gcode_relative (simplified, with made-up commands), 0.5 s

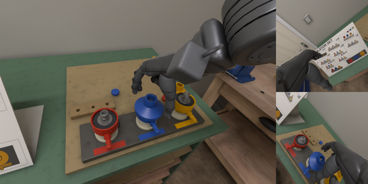R 384 -160 124, 0 -1 -100, 94 35 0, 86, tips 15 -4 124, 24 96 126, 7 97 125, -10 40 66, -22 39 60. L 328 401 333, 0 0 -100, -100 0 0, 96, tips 15 12 123, 21 -106 124, 4 -106 125, -13 -107 122, -28 -104 102. Base. Head -22 30. Camera 203 -33 344, 66 -32 -68, -36 -93 9

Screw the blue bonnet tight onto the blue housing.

T1 G91 G1 X0.7 Y-0.5 Z0.2 A0.0 B-0.5 C24.6 S85.3
T2 G91 G1 X0.0 Y-0.2 Z0.1
